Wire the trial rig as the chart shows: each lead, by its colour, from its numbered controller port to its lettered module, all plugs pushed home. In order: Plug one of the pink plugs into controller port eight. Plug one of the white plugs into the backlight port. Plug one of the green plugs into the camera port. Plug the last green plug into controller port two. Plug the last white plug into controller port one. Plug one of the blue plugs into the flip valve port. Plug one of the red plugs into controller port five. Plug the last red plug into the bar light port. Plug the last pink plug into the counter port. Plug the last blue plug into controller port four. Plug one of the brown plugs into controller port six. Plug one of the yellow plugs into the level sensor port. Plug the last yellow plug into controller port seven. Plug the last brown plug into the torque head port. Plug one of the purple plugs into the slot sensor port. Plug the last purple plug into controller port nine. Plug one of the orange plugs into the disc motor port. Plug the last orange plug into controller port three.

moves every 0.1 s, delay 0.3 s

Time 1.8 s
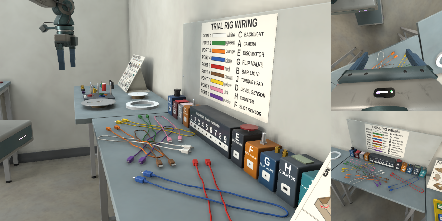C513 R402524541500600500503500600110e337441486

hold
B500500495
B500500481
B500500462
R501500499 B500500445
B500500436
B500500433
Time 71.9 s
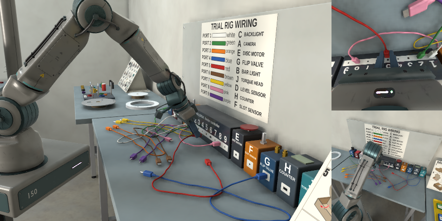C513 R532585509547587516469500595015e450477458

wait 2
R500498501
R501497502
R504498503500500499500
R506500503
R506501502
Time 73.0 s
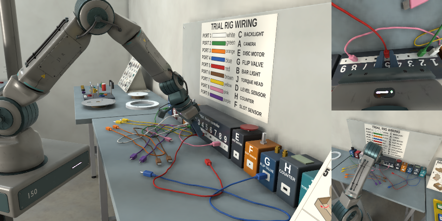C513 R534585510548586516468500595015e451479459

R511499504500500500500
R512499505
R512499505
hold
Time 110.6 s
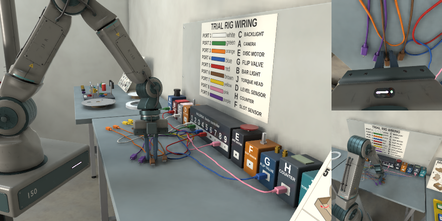C513 R490593470504598480598500517015e434467465

R511479500491506499500
R521482500483511498508
R526488500479513498500
R525492500480513499500
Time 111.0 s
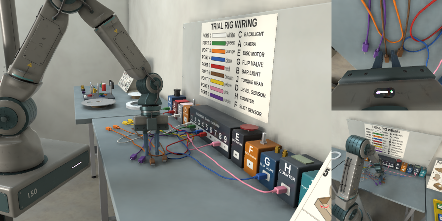C513 R490588470503597478599500516023e432466464

R515496500487508499500e518516516
R506499500494503500500
hold
hold
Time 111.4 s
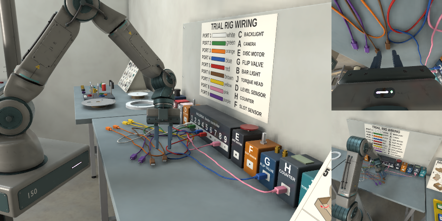C513 R500583470499588452600500498030e438471474

hold
R499507496500498500493
R498514493501497500500
R498518494
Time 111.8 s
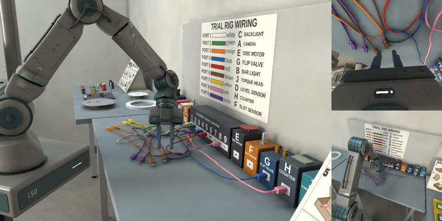C513 R501583470498586450600500497030e440473476

R499516498
R500512500
R500508500
hold
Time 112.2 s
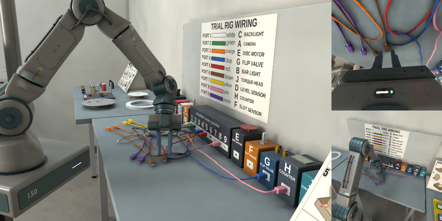C513 R500589467500587450600500500023e442474476

hold
R500500500500500500477
hold
hold
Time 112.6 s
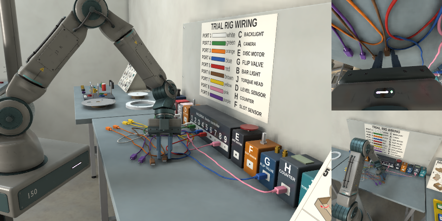C513 R500591468500587450600500500023e444476477

hold
hold
hold
R499493500
R498484499
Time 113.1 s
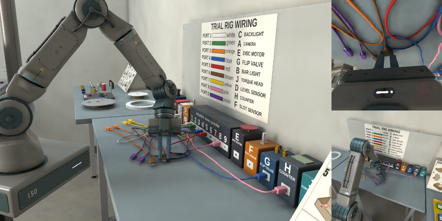C513 R500591468500587450600500500015e443475477

R498474500500498500500
R500470501500495500500
R504473504500490500500
R508480507500484500500
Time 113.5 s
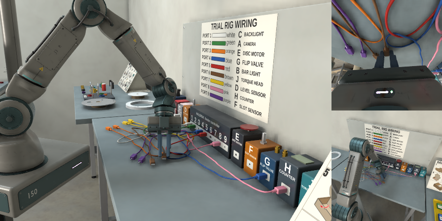C513 R500588468500587450600500500015e442474476

R513489511499477499500
R516496514499471499500
R518500517500468500500
R519500518501467500500
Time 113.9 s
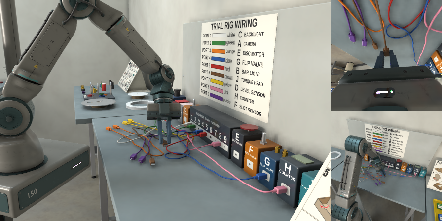C513 R501578469507587451599500514015e435469473

R519500518500467499500
R519500519500466499500
R519500520500466500500
R519500519501467500500
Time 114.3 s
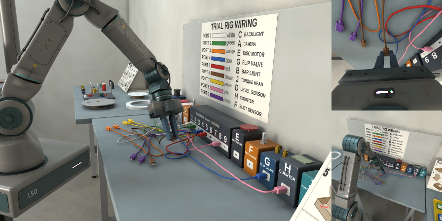C513 R509577476527587458583500555015e432467473

R519500520501467500500
R518500520500467499500
R518500520500466499500
R518501521500467500500
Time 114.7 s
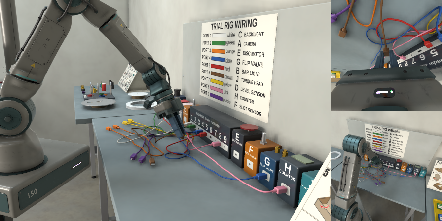C513 R517577484544587476548500588015e432466470

R519504519501470500500
R518508518501473500500e525515472
R518512515500479500500e526517476
R518513512500486499500e524518484
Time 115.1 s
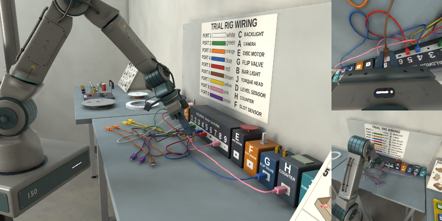C513 R524577493550587499501500600015e435468464

R515512509500493499500e519514493
R511508505500497500500e513510499
R508504503
hold
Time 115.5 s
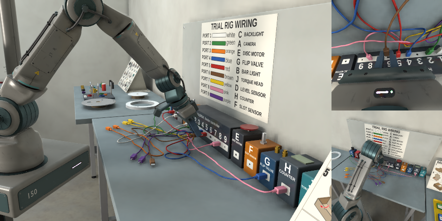C513 R532582499548587515471500596015e446474455

R502500501
R500499500
hold
hold
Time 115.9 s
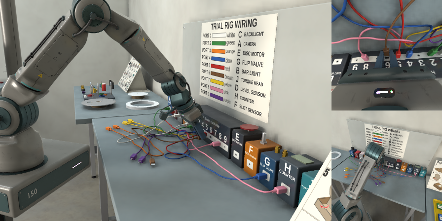C513 R536584501547587516468500595015e450478455

hold
R500499500
R501498500
R504497501
R506499502
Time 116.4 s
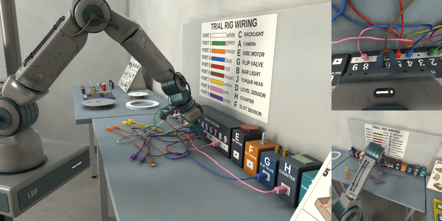C513 R536584501547587516468500595015e450478455

R506501502
R505502501
R504502501
R505501501
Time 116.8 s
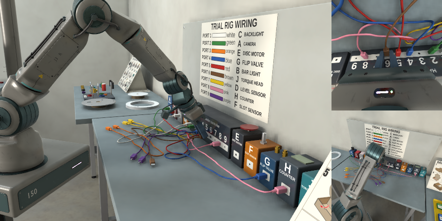C513 R538583501547587516468500595015e451478454

R508500503
R509499503
R511497504501500499500
R511497504
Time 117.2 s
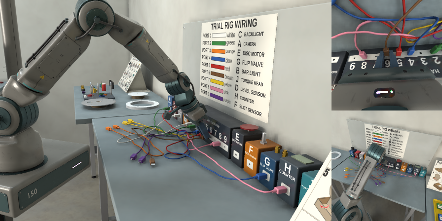C513 R539584502547587516468500595015e452480454

hold
hold
R508497503
hold
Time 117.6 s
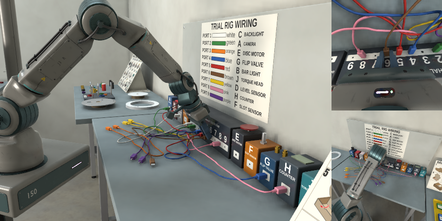C513 R541585503546588515469500595015e454482454

R509497503
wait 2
R505497502
R501497501501500497514
R501497501501500497512
R501497499
hold
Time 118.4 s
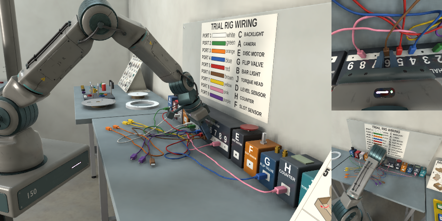C513 R541585503546588515469500595015e455482454

hold
R498494499
R495489498500499500500
R488484498500498500500
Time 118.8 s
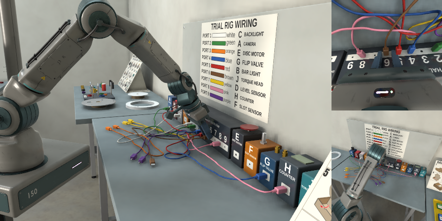C513 R541584503547587516469500595027e454481455

R483483500500496500500
R477484508500490500500
R472488516500484500503
R467495525500477500500
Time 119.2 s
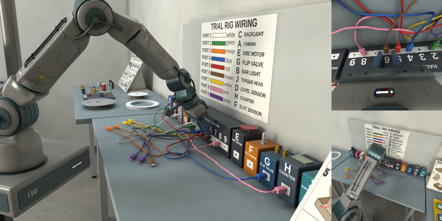C513 R539580502547587516468500595027e451478453

R463500533500471500500
R461502536500468500500e509513473
R459502537500467500500e514518473
R458502537500467500500
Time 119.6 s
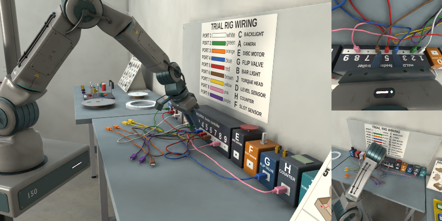C513 R528575508543586526448500585030e446475447

R457502537500466500500
R457502537500466501500
R457502536500467501500
R457502535501467500500
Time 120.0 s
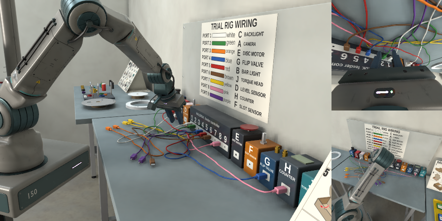C513 R511576524527586542415501553030e450480438

R457502535501467500500
R457501534500467500500e528535513
R457501534500467500500e527535521
R458502533500467501500e523531528
